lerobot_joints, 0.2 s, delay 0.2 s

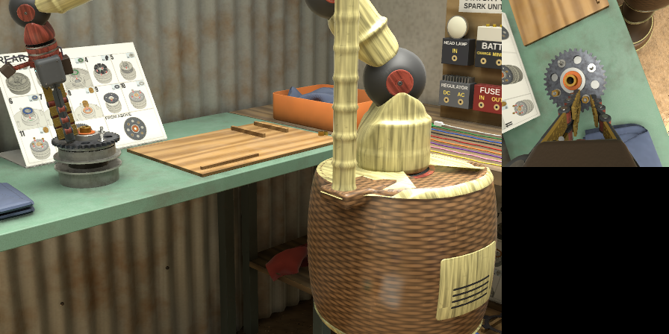R joints -54 36 20 56 -12 76 160, 490 543 966, 9 -23 -97, -97 19 -13, 21. Torso joints 152. Base. Camera -975 1070 1306, 79 -55 -27, -57 -82 -1
{"j1.pos": -54.3, "j2.pos": 36.0, "j3.pos": 20.0, "j4.pos": 55.8, "j5.pos": -12.1, "j6.pos": 76.0, "j7.pos": 159.9, "grip.pos": 16, "t1.pos": 152.1, "forward.pos": 0.0, "left.pos": 0.0, "turn_left.pos": 0.0}

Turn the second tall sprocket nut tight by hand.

{"j1.pos": -54.2, "j2.pos": 36.1, "j3.pos": 18.6, "j4.pos": 56.7, "j5.pos": -12.0, "j6.pos": 76.2, "j7.pos": 106.9, "grip.pos": 16, "t1.pos": 152.1, "forward.pos": 0.0, "left.pos": 0.0, "turn_left.pos": 0.0}
